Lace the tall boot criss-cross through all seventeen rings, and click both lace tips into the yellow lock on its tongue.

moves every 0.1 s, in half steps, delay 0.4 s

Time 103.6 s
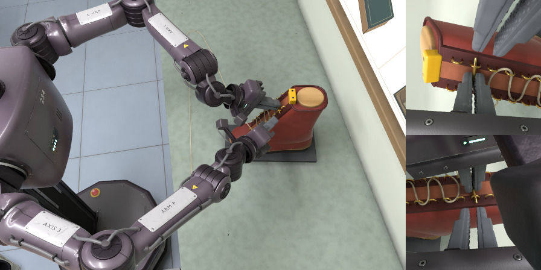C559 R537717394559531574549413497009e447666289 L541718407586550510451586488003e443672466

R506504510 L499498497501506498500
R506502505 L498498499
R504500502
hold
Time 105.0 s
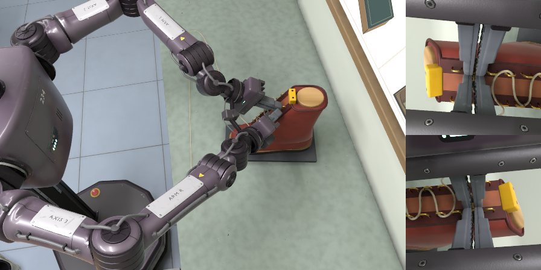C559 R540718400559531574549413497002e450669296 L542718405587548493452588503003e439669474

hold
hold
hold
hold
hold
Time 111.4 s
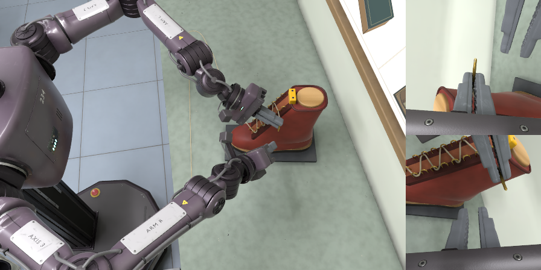C559 R533720374559546566568427492012e440662278 L540710385583544467451587492003e440669473

R496502498501494489500 L500472487488496501500
L502468487487496500500
R496498498501500498500 L504464488487494500500
L503462490487494500500e506490487
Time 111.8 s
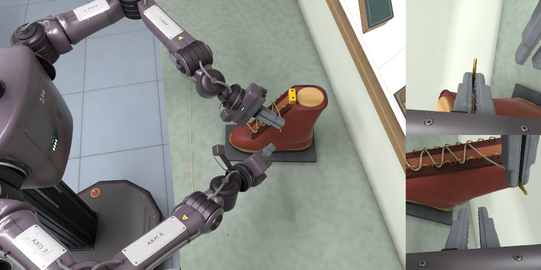C559 R533721374560534573553415496012e439667275 L541706383584543467451586484003e440669471

L504458493485494499500
L505452494483494498500
R497498501 L508450497483494498500
L508448502483494498500
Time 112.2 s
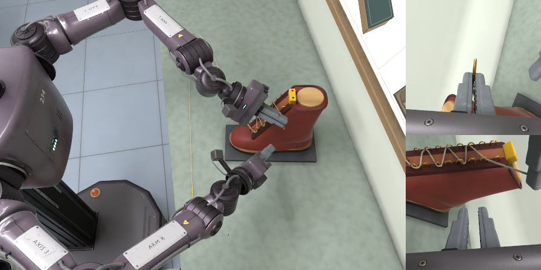C559 R533721374559531574549413497012e439669275 L542700381585540467451583474003e441669470

L508448506485494499500
L508448511485492499500
L508446515483492498500
L507444521483494498500
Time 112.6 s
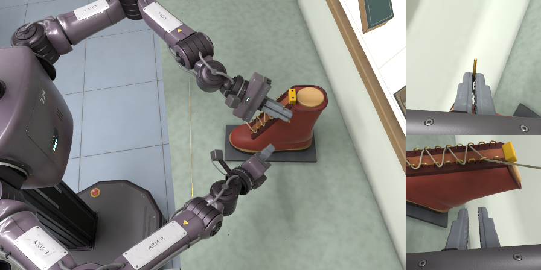C559 R533721374559531575549413497012e439669275 L543693380587537467452580464003e442668469

L501454530
L486474540499502497500e484490528
L475486555508508497500
L468494573515510496500
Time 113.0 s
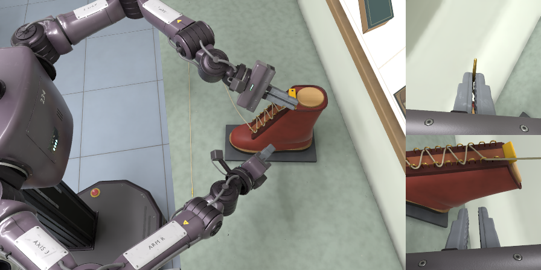C559 R533721374559531575549413497012e439669275 L546683382588534468454575452003e441667469

L468504587519510498500
L472514591525508499500
R498496504 L480524589530504502500e464490536
R500494509 L490534582534500504500
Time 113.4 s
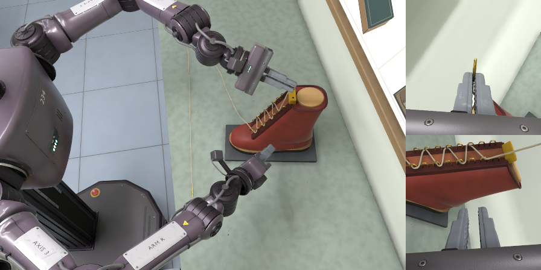C559 R533721373559531575549413497012e439669275 L545676390589531466455573448003e437665476

R499488515 L498544575534496504500
R500486522e514490521 L503558571534494504500
R500482527 L506570568532496503500
R502480532 L510576561530496502500
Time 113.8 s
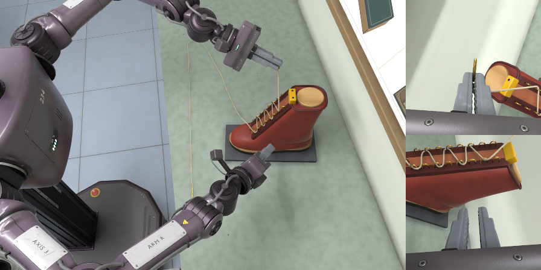C559 R533721374559531574549413497012e439669275 L538678411587537467453582467003e426664488

R501478538 L514584552527494500500
R502476546 L517588538521494499500
R503476551 L528584521516496499500e525518481
R506476555 L547574508510498498500
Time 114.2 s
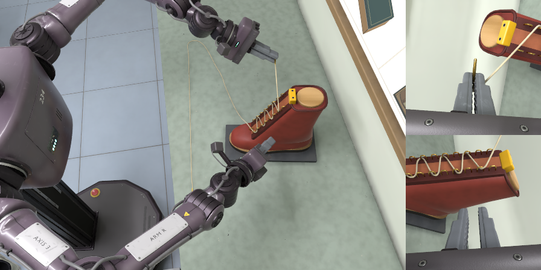C559 R533719378559531575549413497012e441667278 L539689425587545479451586486003e422665492

R509482554 L544548488505498498500
R512490551e522500549 L515514465
R511494546e519498547 L485484450
R507494539 L467472445
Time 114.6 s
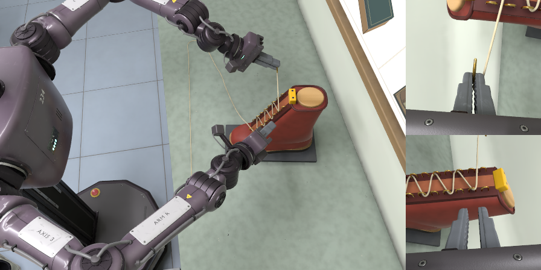C559 R534714389559531575549413497012e444666284 L544711436587549491451587501003e424669490

R504496531 L463472453
R505500525 L470480462
R505502516 L482490478
L492496489
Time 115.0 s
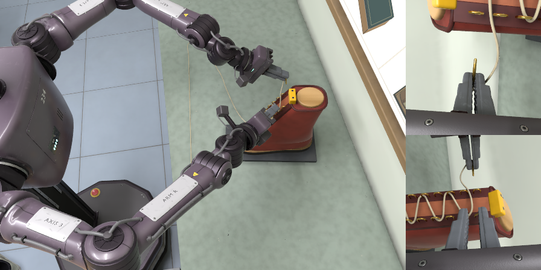C559 R537712400559531575549413497012e449665294 L550717432587549494451587503003e430671485

R498496499
R496496498
hold
hold
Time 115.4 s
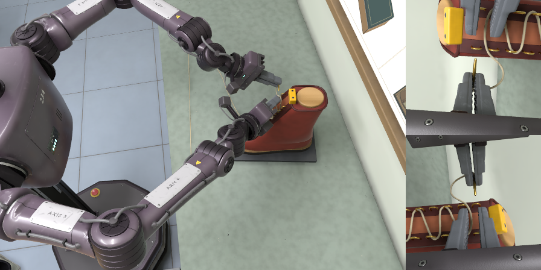C559 R539712407559531575549413497012e451666299 L543712422587548493452587503003e430670484

L498498499
R499498497
hold
R497498496
hold
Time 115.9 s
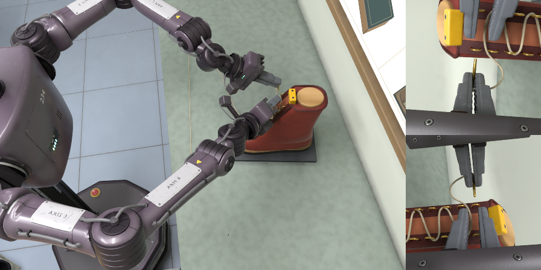C559 R539711407559531574549413497012e451666300 L543712422587548493452587503003e431670484

hold
R498498499500500500497 L505502498
R500498500 L512506499
R502498501 L512506499
R501498503 L509504496
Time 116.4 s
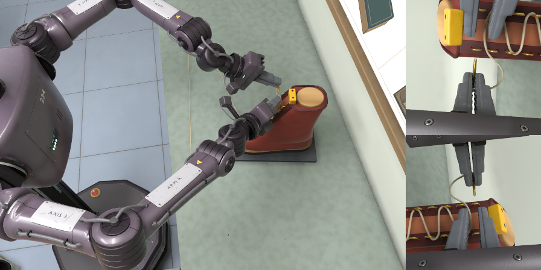C559 R539712407559531574549413497012e451666299 L543712422587549493452587503003e431670484

R503498504 L504502493
R504498504 L499498488
R504500504 L496496485
R505502507 L496498482
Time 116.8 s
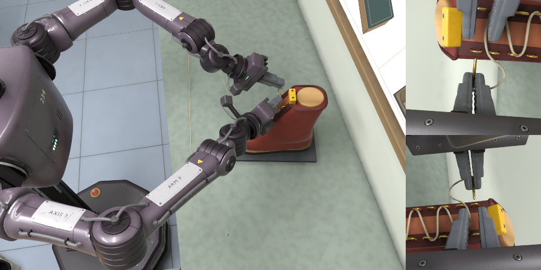C559 R540712407559531574549413497012e451666300 L545713422587549493451587503003e432671483

R505502507 L496498482
R506502505 L497498483
R504502504 L496498485e513492487
R503500504 L496498487e513492488
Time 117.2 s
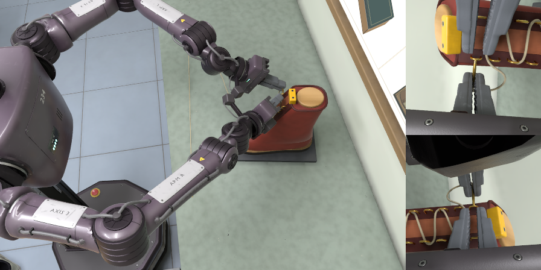C559 R541712409559531574549413497009e451667302 L546713420587549493451587503003e433671482

Le506500492
R500498500 L497498496
hold
hold
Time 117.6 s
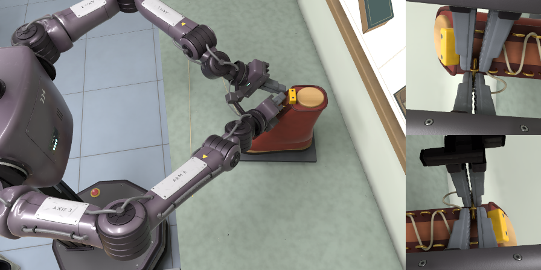C559 R543713410559531574549413497009e452668305 L546714417587549493451587503003e434670480

R498498499500500500491
hold
hold
hold
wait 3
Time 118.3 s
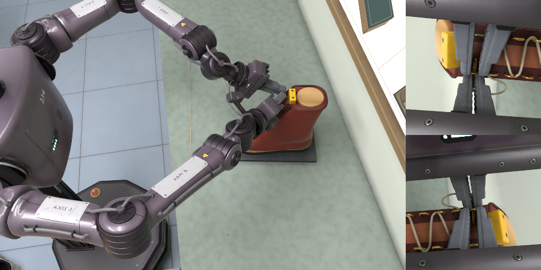C559 R544713411559531574549413497009e452668306 L546713416587549493452587503003e435670479

hold
L498498499500500500510
L498498499500500500506
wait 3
L496498498
L492494498
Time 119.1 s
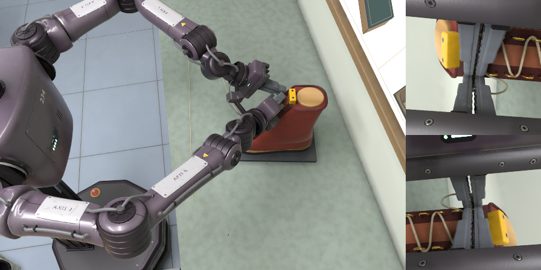C559 R544713411559531574549413497002e452668306 L546714416587549493451587502003e435670479

L482490500
R496500494 L475484501
R497498487 L472482502
R496498482496506500500 L478486500500500500509
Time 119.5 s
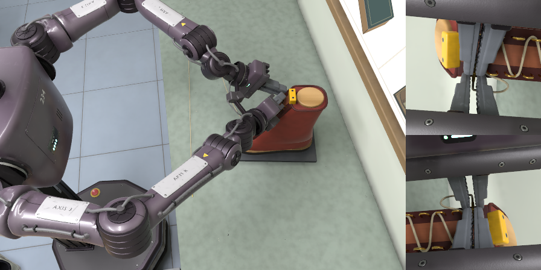C559 R544713411559531575549413497002e452668306 L546714416587549493451587502007e435670479

R494496481488520501500 L487492498
R491494482484530501500 L495496497500502500500
R488494487481532502500e500470518 L496498498497504501500
R489494490484528501500e503474526 L496498498497504501500
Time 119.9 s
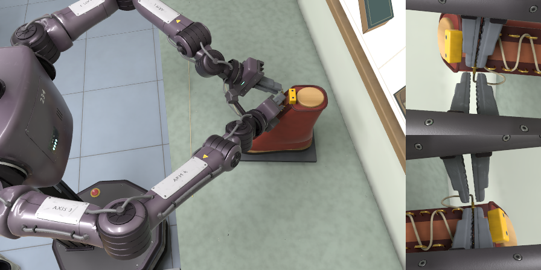C559 R544713410559531574549413497002e452668305 L541711416587549493451587502007e433669482

R490492488488522501500e501480521 L497498501498506499500
R491494487493512501500 L496498498496508500500
R494492486 L496498498496508500500
R493494483500502500500 L496496496496510500500
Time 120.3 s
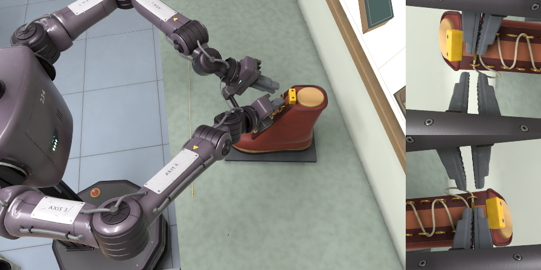C559 R542712406572539558549413498002e452663305 L540710416587549492451587502016e432669483

R493492479 L496498496493512501500
R491490482497498492500 L496496494491512500500
R492492489491496478500 L497494492493514501500
R494494495488494470500 L496492487493516501500
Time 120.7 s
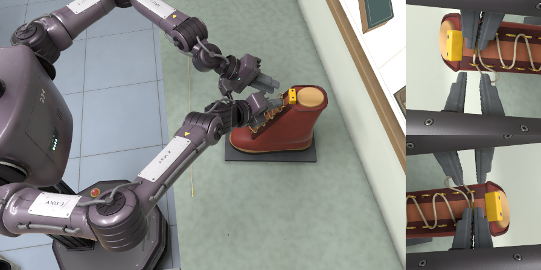C559 R541711404577542548549413498002e451659306 L540710416586548486451587503016e430670485

R496494496488494467500 L496492480491514500500
R496494496488494467500e501496507 L497490474491514500500
R494494495488494467500 L500488469494514499500
R495492493488494470500 L498490468496510500500
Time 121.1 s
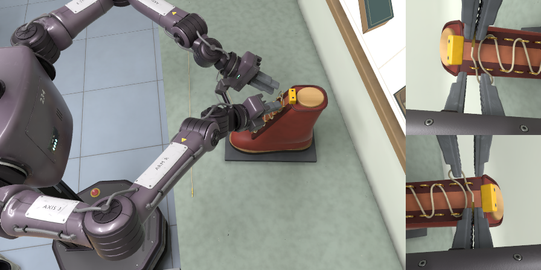C559 R540710401580537547542409501002e450658303 L539710415584548475451587503016e427670488

R495494493489494472500e504516502 L498496468496506500500
R496494496493496479500e504518502 L498498472
hold
R496498498
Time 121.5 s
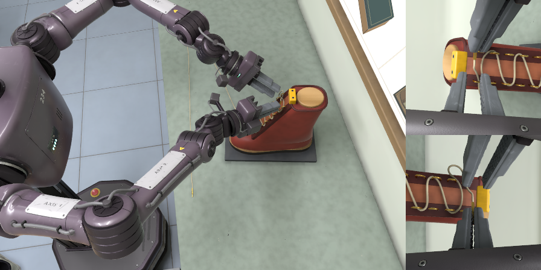C559 R539709400584524548521403511002e450657303 L539708411581546464451587502016e427671488

hold
hold
hold
L504502493502500501496
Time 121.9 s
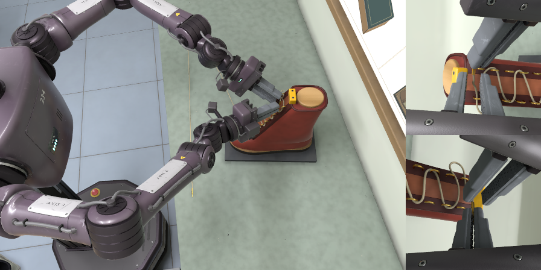C559 R539708399586512550503402518002e451659303 L540708405579545460451587502016e429672486

L509506487
L508504488
L505504494
hold
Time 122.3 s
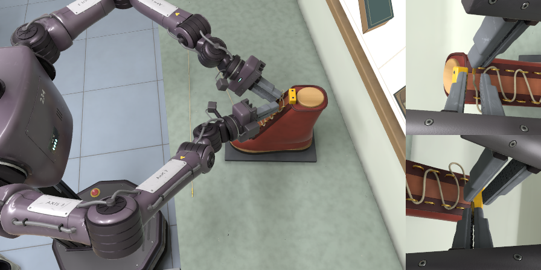C559 R539708399586511550503402518002e451659303 L540707405579545460451587502016e429672486

hold
L498496499500500500488
hold
hold
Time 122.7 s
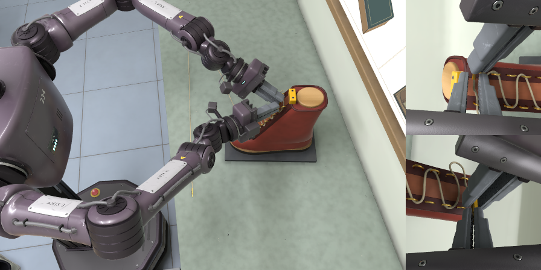C559 R539708399586512550503402518002e451659303 L542709403579546460451587503012e431672484

L496498498
hold
hold
hold
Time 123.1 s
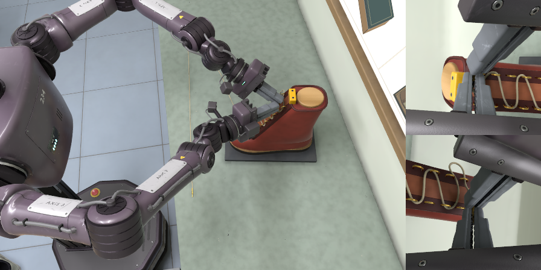C559 R539708399586511550503402518002e451659303 L542709403579546460451587503003e431672484

hold
hold
R498498499500500500510
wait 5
R493496483e498514481
R483490458e489514454
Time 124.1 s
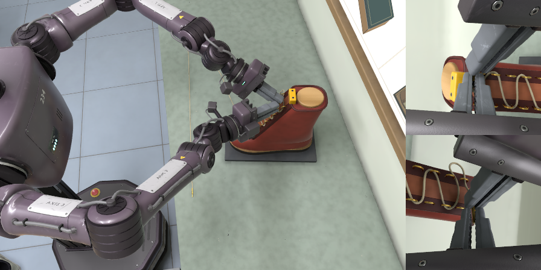C559 R539708399586512550503402518005e451659303 L542709403579546460451587503003e431672484

R480494445504496504500e483506445 L499496497504502496500
R487500455509492513500 L499492497512504490500
R496510464512490521500 L502490501518504487500
R498514468514488525500 L503490504522506482500
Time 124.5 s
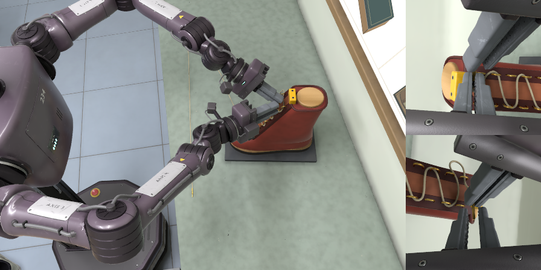C559 R538708399586512550503402518012e450660301 L542709404579546460451587503003e431672484

R497516465514486525500 L503486504526508479500e504484496
R498514463514486525500 L503484504527508478500
R496512464514486525500 L502482501527508478500
R495510466513488527500 L502486501529508479500
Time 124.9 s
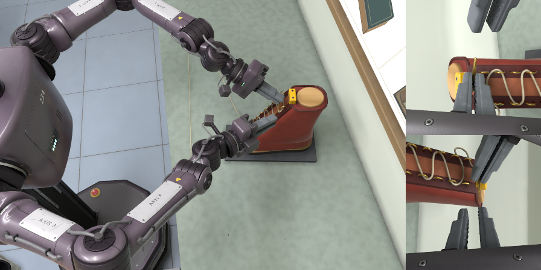C559 R536709388581518556514402511012e446660290 L543708404582544462458590513003e431671484

R494510468514488525500 L502484501527508478500
R491508473513488522500 L500486500526508479500
R486502484509490518500 L500486500526508479500
R476490499505494512500 L500486500527508478500
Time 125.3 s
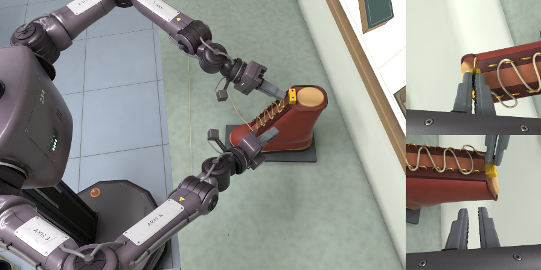C559 R536712380570526566533406503012e442661282 L544704404586537465475590535003e431668484

R472486511504496506500 L499486502527508478500
R479488512e501492503 L498486499527508478500
R485492508500500500500e504492506 L498486499529508479500
L499488497528508480500
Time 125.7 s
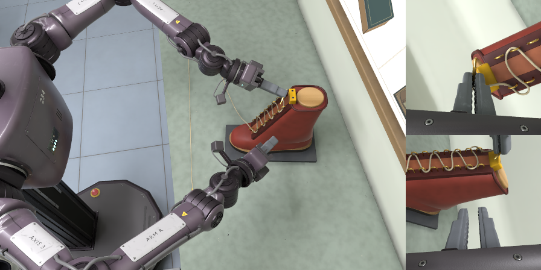C559 R533714375560531574547412498012e439663277 L544702404589530467492584554003e431667484

L499488497526508479500
L499488497527508478500
L497488496527508478500e506492492
L497488496527508478500e507488490
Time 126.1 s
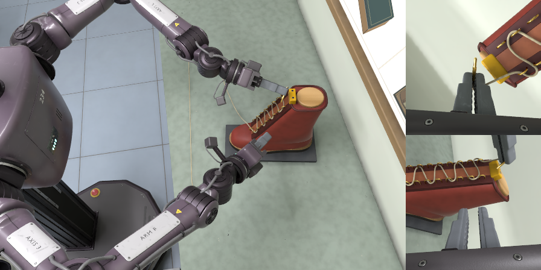C559 R530712377559531575549413498012e438661276 L545699404592522467509570571003e430665484

L496488498527508478500
L496490498526508479500
L495492497526508479500
L496490496527508478500
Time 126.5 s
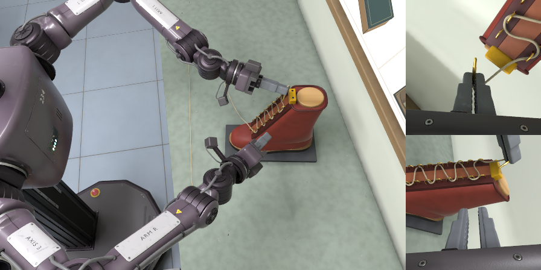C559 R530712377559531575549413498012e438661276 L545697404593515465522553582003e431664484

L497492496527508478500
L496494496526508479500
L495494497522506482500e504504497
L496494498518504487500e502512501
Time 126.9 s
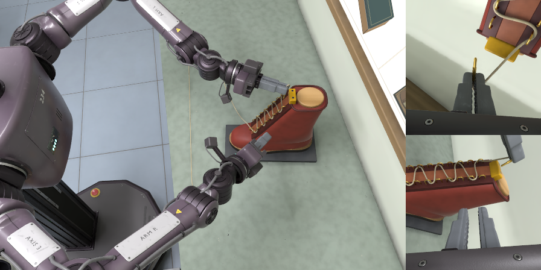C559 R530712377559531575549413498012e438661276 L545695403592508462534531589003e431662483

L496496498512504490500
hold
hold
hold
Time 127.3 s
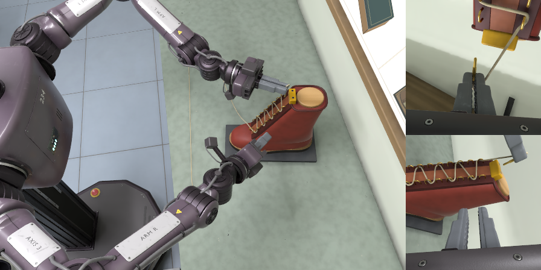C559 R530712377559531575549413498012e438661276 L544694403590501457542505590003e431662482

L504498506
L509498513
L515500519501500498500
L518502522
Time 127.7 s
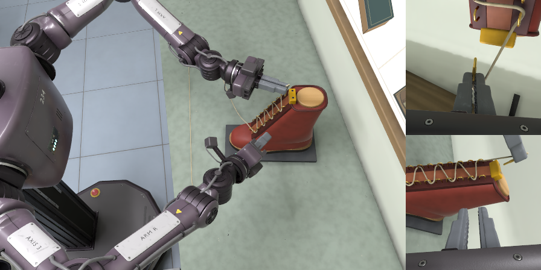C559 R530712377559531575549413498012e438661276 L544694402590500456544500590003e431663483

L514502521
L512502517
L509504513498500499500
L504506509
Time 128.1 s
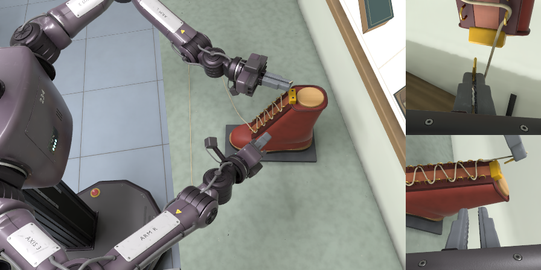C559 R530712377559531575549413498012e438661276 L547694406590499456544500590003e432663483

L500506504
L498506499
L496504498
L496504498
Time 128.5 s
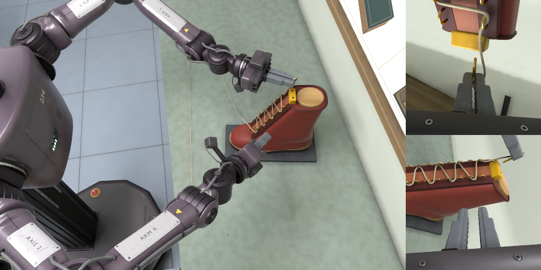C559 R530712377559531575549413498012e438661276 L550695409590499456544500590003e432665482

L497504501
L497504501
L497506501
L498506499
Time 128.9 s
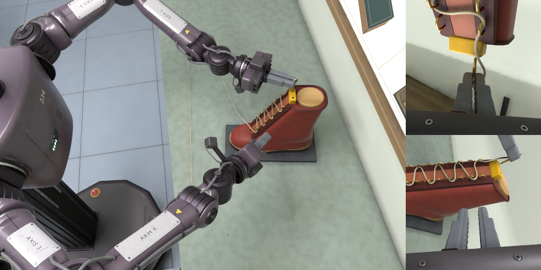C559 R530712377559531575549413498012e438661276 L550697409590499456544500590003e432666482

L496506498
hold
hold
hold
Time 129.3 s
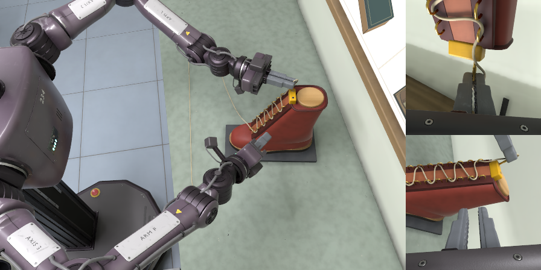C559 R530712377559531575549413498012e438661276 L550698409590498456544500590003e432666482

L498510499
L498516499
L498522499502500501500
L498524499
L498530499
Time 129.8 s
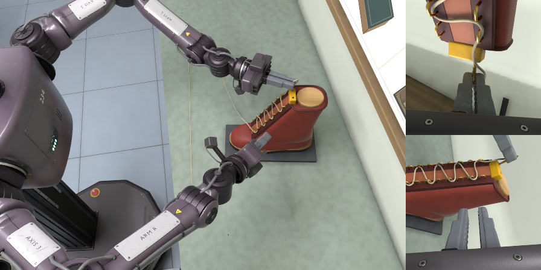C559 R530712377559531575549413498012e438661276 L550698409590498456544500590003e433667482

L498532499
L498524499
L498524499
hold
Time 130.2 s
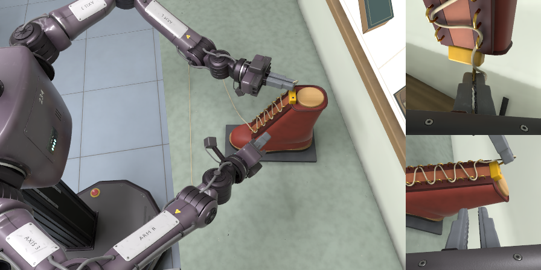C559 R529712377559531575549413498012e438661276 L550699409590496456544500590003e433668481

hold
L498518499
L498510499
L498504499
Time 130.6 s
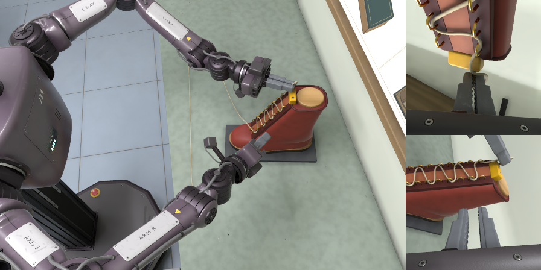C559 R529712377559531575549413498012e438661276 L550701409590496456544500590003e434669481

L498498499
L496494498
L496492498
hold
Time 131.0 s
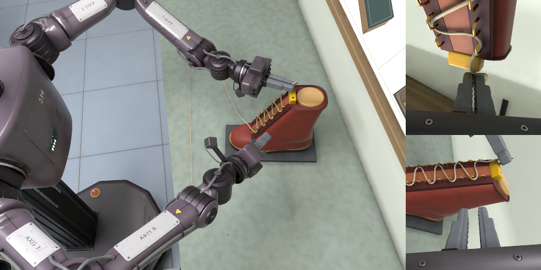C559 R530712377559531575549413498012e438661276 L550701409590497456544500590003e434669481

hold
L496496498
L498498499500500500510
L498498499500500500507
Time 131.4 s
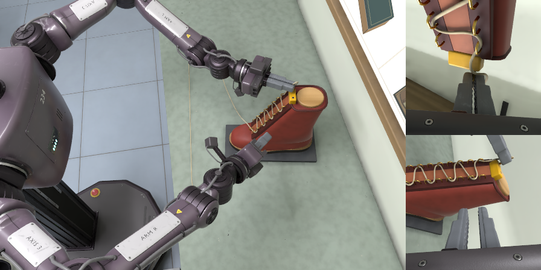C559 R530712377559531575549413498012e438661276 L551701409590499456544500590003e433668482

hold
hold
L496502500
L492502503
L486502506
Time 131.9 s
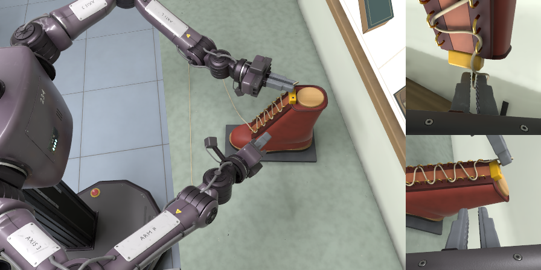C559 R530712377559531575549413498012e438661275 L551700409590499456544500590012e433668482

R496498494 L479502510
R496498487 L474500512
R496498478 L464498513e479508523
R495498470 L452500516498500504521e469510531
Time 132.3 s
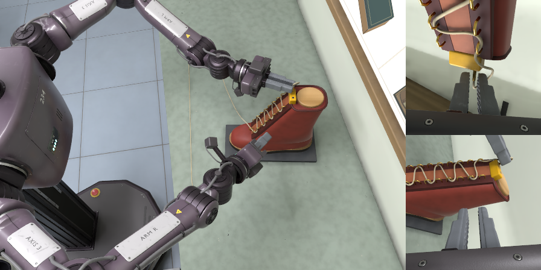C559 R530712377559531575549413498012e438661276 L550701409590499456544500590009e433668482

R494496463 L440506512494502513500e462498535
R492498458 L434510503488504523500
R490498453 L437512491484504528500
R491500451 L446516482482504531500
